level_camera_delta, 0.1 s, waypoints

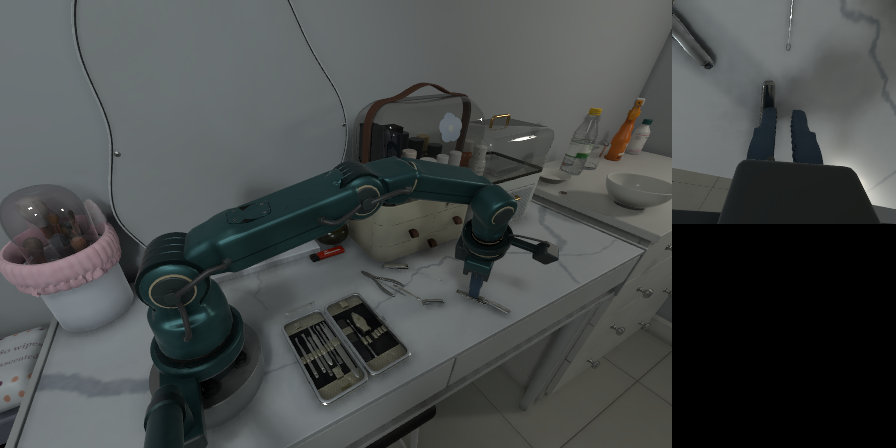R 272 408 437, 24 92 30, 51 -38 77, 12. Camera 1180, 0 52 85, 100 0 0

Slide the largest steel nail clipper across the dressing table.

R491504476497499501501
